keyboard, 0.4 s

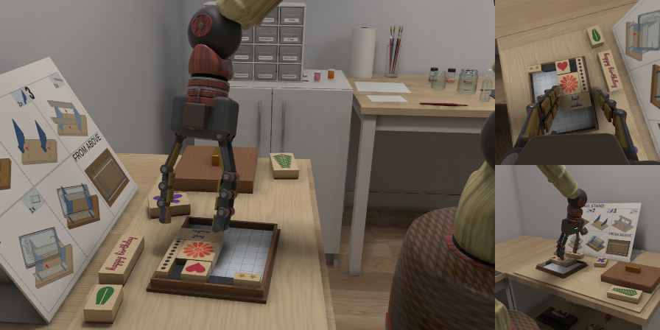R -78 343 679, -11 92 -37, -96 0 29, 76. Camera 1216, 0 36 93, 100 -1 0

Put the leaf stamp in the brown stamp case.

> a20 r1 s31 e16 x10
